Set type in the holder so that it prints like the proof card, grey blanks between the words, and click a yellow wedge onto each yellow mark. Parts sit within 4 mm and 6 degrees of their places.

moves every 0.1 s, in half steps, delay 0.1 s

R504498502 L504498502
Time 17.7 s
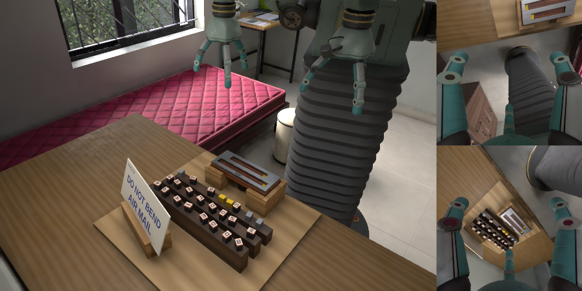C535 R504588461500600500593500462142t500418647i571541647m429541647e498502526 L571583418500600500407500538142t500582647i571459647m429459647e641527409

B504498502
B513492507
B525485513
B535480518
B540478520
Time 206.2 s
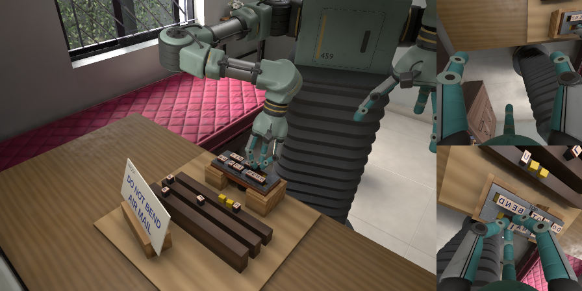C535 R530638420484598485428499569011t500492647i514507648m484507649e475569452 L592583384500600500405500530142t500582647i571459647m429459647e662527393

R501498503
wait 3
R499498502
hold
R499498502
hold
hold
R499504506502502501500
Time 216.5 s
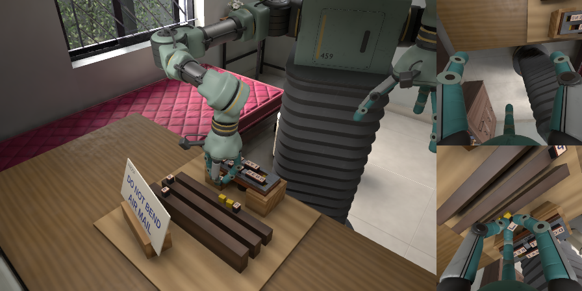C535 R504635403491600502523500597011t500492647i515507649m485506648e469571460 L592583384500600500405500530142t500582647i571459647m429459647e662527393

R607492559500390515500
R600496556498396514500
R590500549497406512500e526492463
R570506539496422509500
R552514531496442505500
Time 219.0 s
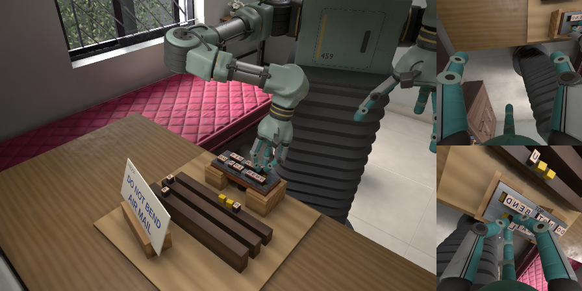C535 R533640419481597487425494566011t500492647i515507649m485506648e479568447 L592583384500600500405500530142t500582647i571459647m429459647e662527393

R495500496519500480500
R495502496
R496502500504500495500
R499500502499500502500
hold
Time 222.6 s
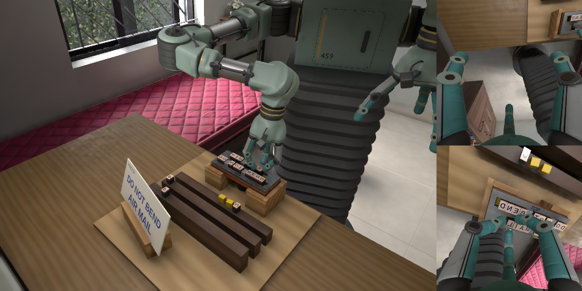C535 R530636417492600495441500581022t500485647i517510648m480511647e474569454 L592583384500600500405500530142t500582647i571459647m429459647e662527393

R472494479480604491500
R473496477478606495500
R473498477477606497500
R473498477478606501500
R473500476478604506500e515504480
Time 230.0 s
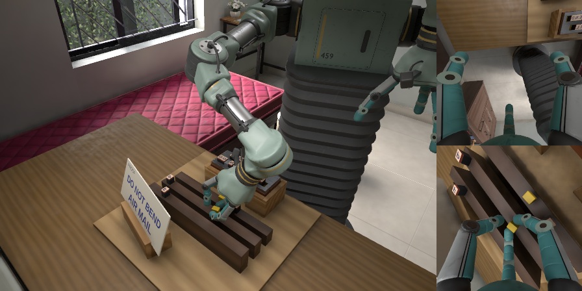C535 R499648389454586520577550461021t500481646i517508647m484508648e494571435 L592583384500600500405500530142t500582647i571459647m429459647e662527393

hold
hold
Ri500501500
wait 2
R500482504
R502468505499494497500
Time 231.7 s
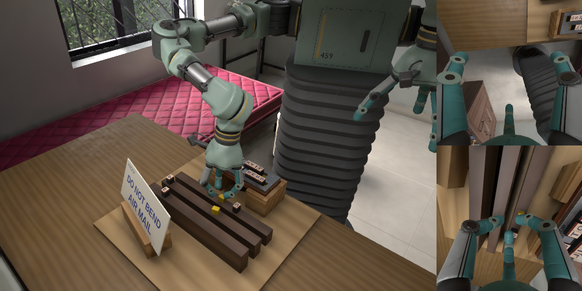C535 R501642398491599493580511559026t500481647i518510647m480511647e470565459 L592583384500600500405500530142t500582647i571459647m429459647e662527393

R503516512510462491500
R503516508
R502512505
hold
R502500501500500500500
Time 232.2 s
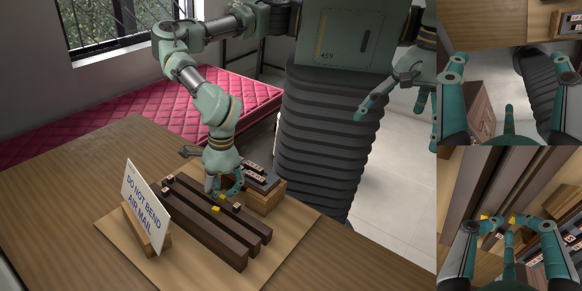C535 R502645400500600500560500580026t500481647i518510647m480511647e469567460 L592583384500600500405500530142t500582647i571459647m429459647e662527393

R502498501
hold
Rt500506501i502501500
hold
Rt500507500
Rt500505499
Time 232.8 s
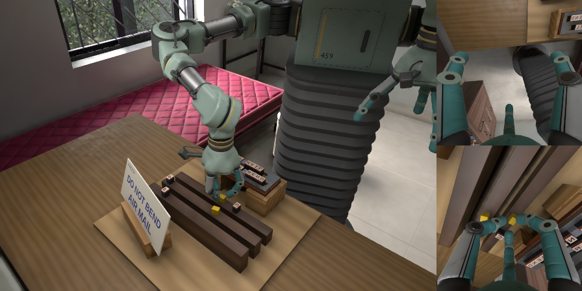C535 R502645400500600500560500580023t500486648i520511647m480511647e469567459 L592583384500600500405500530142t500582647i571459647m429459647e662527393

hold
hold
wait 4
R501506503
R501516503
R501522503
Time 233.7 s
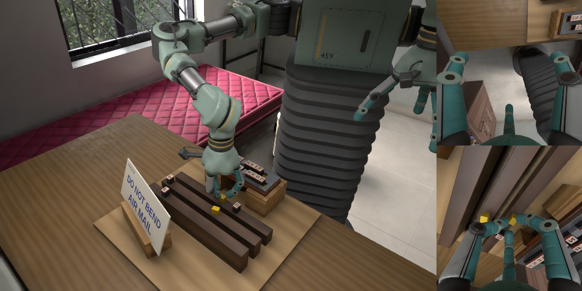C535 R502646400500600500560500580021t500490647i520511647m480511647e469567459 L592583384500600500405500530142t500582647i571459647m429459647e662527393

R502522501
R502516501
R504510502
hold
hold
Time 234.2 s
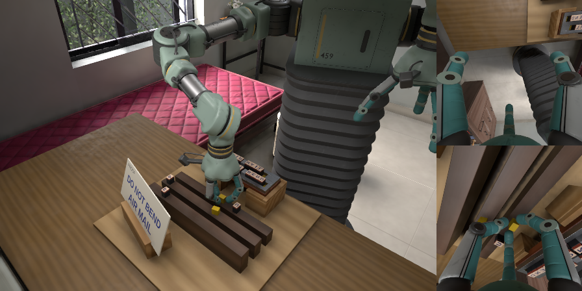C535 R502651400500600500560500580021t500490647i520511647m480511647e470570459 L592583384500600500405500530142t500582647i571459647m429459647e662527393

R501498503
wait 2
Rt500502500i496498501m505498501
hold
Ri496498501
Ri494497500m506497499
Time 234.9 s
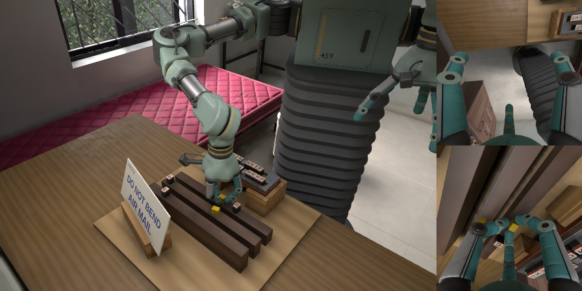C535 R502651400500600500560500580015t500492647i517510648m483509648e470570459 L592583384500600500405500530142t500582647i571459647m429459647e662527393

Ri494497499m507496498
Ri493496498
R502498501i492496498m508497498
Ri492498498
Rm508499498
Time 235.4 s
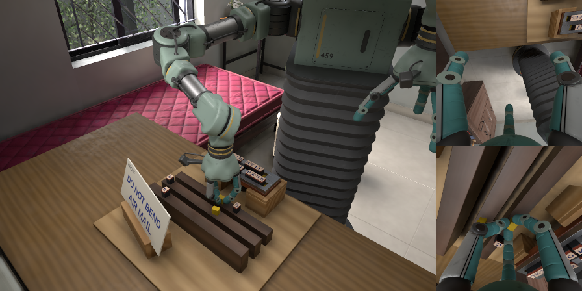C535 R502651400500600500560500580011t500492647i515507649m485506648e470570459 L592583384500600500405500530142t500582647i571459647m429459647e662527393

hold
hold
R502486501
R506470502499496502500
R518446503503474503500
R534432508504450506500
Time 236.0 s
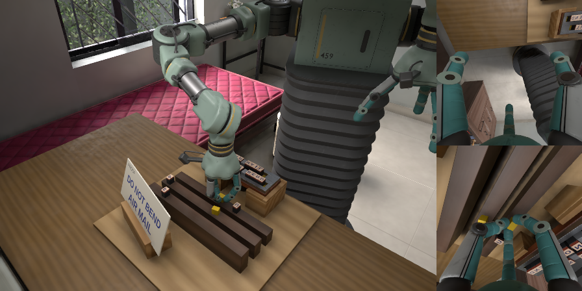C535 R502648400500600500559500581011t500492647i515507649m486506649e470569459 L592583384500600500405500530142t500582647i571459647m429459647e662527393

R554432510506426511500
R569444512505412513500
R579460514504404515500
R581472515502402516500
R582482516500402515500
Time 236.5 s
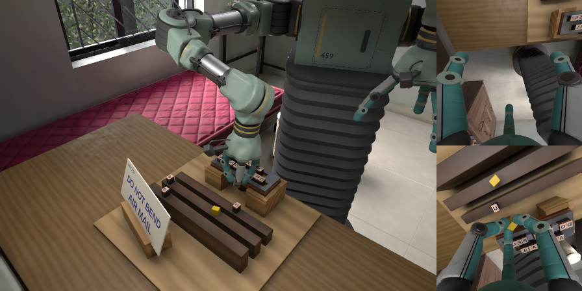C535 R515636402490600501503500600011t500492647i515507649m486506649e474558452 L592583384500600500405500530142t500582647i571459647m429459647e662527393

R581488515498404514500
R574494514496410514500
R565500515494418513500
R553506514494432508500
R539514510496450505500
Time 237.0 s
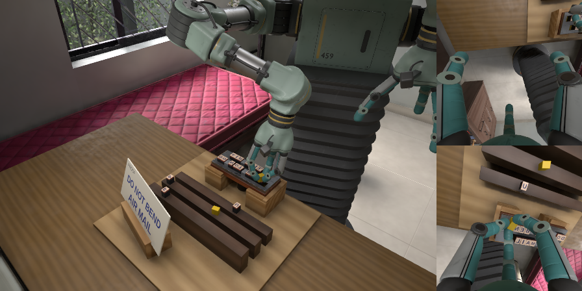C535 R532635404483598487434498575011t500492647i515507649m486506649e485551442 L592583384500600500405500530142t500582647i571459647m429459647e662527393

R521518507497470503500
R509518504
R501512503
hold
hold
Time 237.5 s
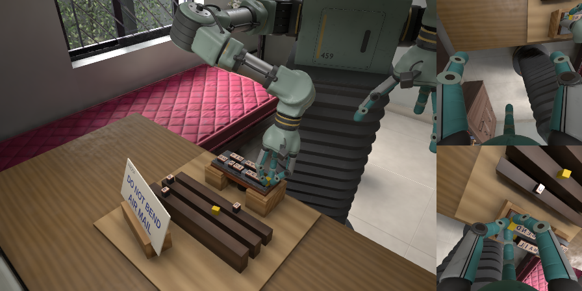C535 R535639405483597483425498566011t500492647i515507649m486506649e486552441 L592583384500600500405500530142t500582647i571459647m429459647e662527393

hold
R499498506
R497500507
R493502510
R491500511
R491498511
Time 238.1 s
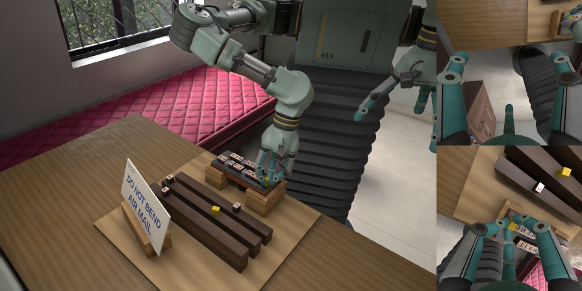C535 R534639406483597483425498566011t500492647i515507649m486506649e486553441 L592583384500600500405500530142t500582647i571459647m429459647e662527393

R494498508
R498502506
R500506504
R504506506
R508502508
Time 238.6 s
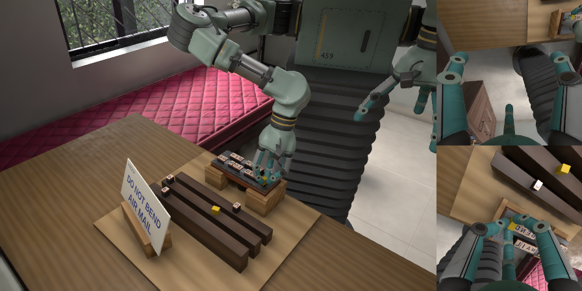C535 R533640407483597483425498566011t500492647i515507649m486506649e484553442 L592583384500600500405500530142t500582647i571459647m429459647e662527393

R506500507507500494500
R501498503514500487500
R495500496524500480500
R493500495528500475500
R494502493522500479500
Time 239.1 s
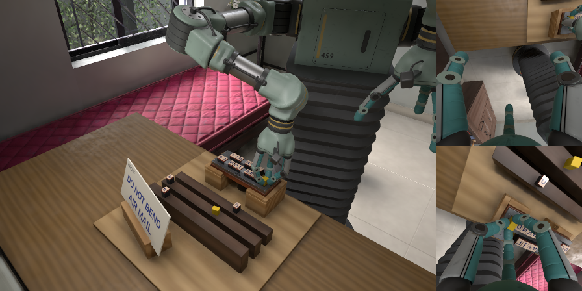C535 R534641407491599493425498566011t500492647i515507649m486506649e483555443 L592583384500600500405500530142t500582647i571459647m429459647e662527393

R495502496513500486500
hold
hold
hold
hold
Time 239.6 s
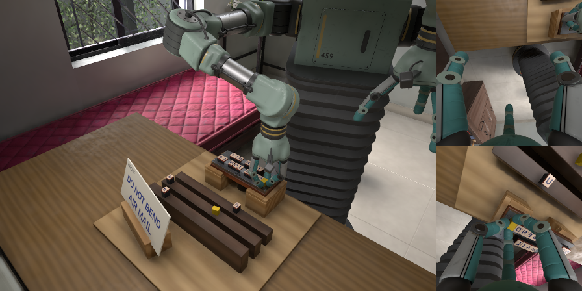C535 R533641406500600501425499566011t500492647i515507649m486506649e481557445 L592583384500600500405500530142t500582647i571459647m429459647e662527393

hold
Rt500495500i505503500m496503499
hold
Rm496502499
Rt500498500m495503501
Ri500501499m497502500
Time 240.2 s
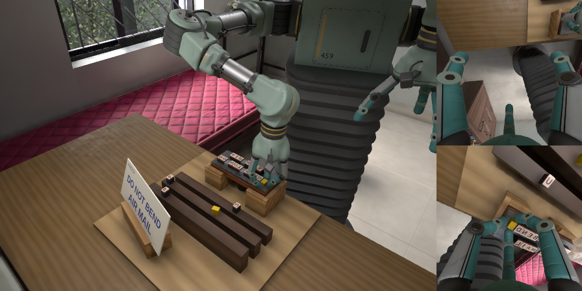C535 R533641406500600501425499566021t500487647i520509649m482509648e481557445 L592583384500600500405500530142t500582647i571459647m429459647e662527393

Ri500502498m499502499
hold
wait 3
R501484503
R498472499500506500500
R477468488500530500500
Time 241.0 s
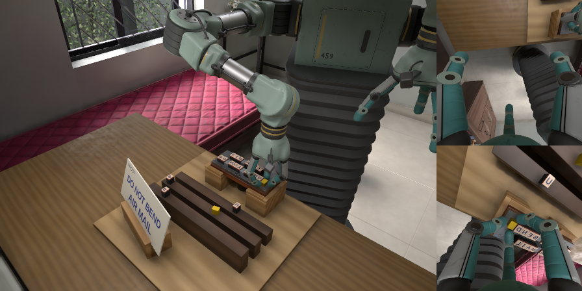C535 R533641407500600501425499566023t500486647i520511647m480511647e481557445 L592583384500600500405500530142t500582647i571459647m429459647e662527393

R453474473500558500500
R429482459500582500500e480500522
R413490450500594500500
R403494443497600501500
R401500442497600501500
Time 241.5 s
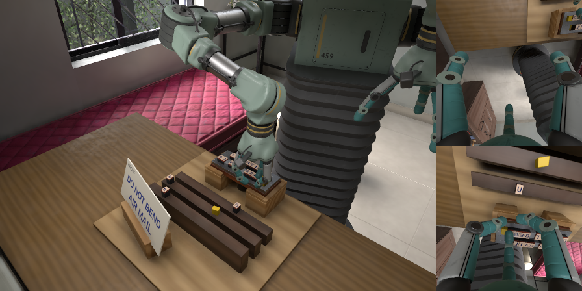C535 R522636400500600501459499591023t500486647i520511647m480511647e477555449 L592583384500600500405500530142t500582647i571459647m429459647e662527393

R405504447497594501500
R416510453499586502500
R435516464499570502500
R455522474499552502500
R476524485499530502500
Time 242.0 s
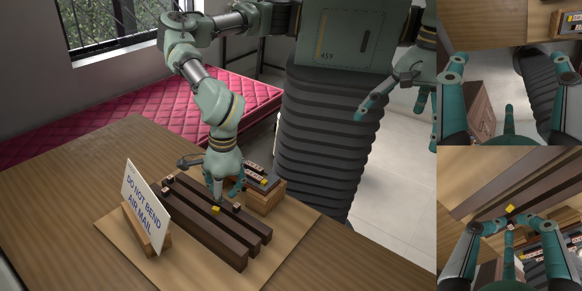C535 R502638388501600500528499596023t500486647i520511647m480511647e476560451 L592583384500600500405500530142t500582647i571459647m429459647e662527393

R490520493
hold
hold
hold
hold
R501498503
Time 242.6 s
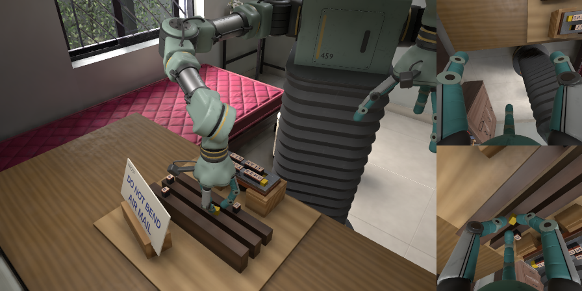C535 R499642386500600500540500592023t500486647i520511647m480511647e476563450 L592583384500600500405500530142t500582647i571459647m429459647e662527393

R501504503
R501512503
R501520503
R504522502
R504520502
R502512501
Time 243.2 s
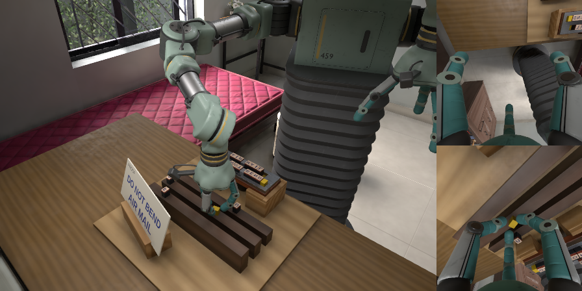C535 R498646386500600500540500592023t500486647i520511647m480511647e477565450 L592583384500600500405500530142t500582647i571459647m429459647e662527393

R501506503
R501502503
hold
hold
hold
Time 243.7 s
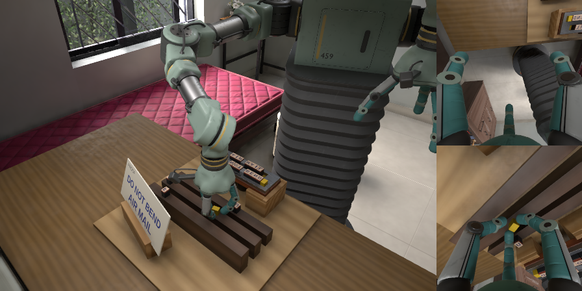C535 R498648386500600500540500592023t500486647i520511647m480511647e477566450 L592583384500600500405500530142t500582647i571459647m429459647e662527393

Rt500506500i496498501m505498501
hold
Ri495498501
Ri494497499m506496499
Ri493496498m507496498
Ri492496498
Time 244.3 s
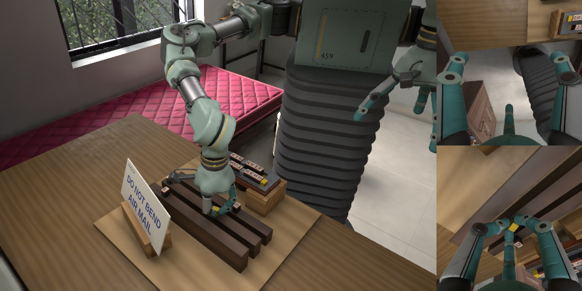C535 R499648386500600500540500592013t500492647i516509648m485508648e477566450 L592583384500600500405500530142t500582647i571459647m429459647e662527393

Rm508498498
hold
hold
Ri493499497
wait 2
R503484503
R506468507500496500500
